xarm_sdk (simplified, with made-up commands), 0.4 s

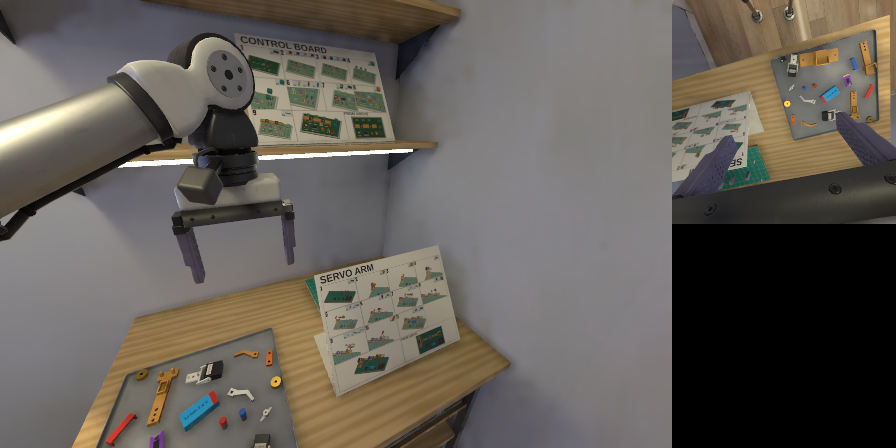R 555 -14 438, 0 0 -100, 0 100 0, 110. Base. Head -21 23. Camera 256 -34 616, 85 -33 -40, -36 -93 0
arm.set_servo_cartesian([555.3, -14.3, 438.0, -180.0, 0.0, -180.0])
arm.set_gripper_position(850)
base.move(0.0, 0.0, 0.0)
head.move(-21.3, 23.4)

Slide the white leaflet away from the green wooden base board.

arm.set_servo_cartesian([555.3, -13.9, 438.1, -180.0, 0.0, -180.0])
base.move(43.1, -65.4, 1.5)
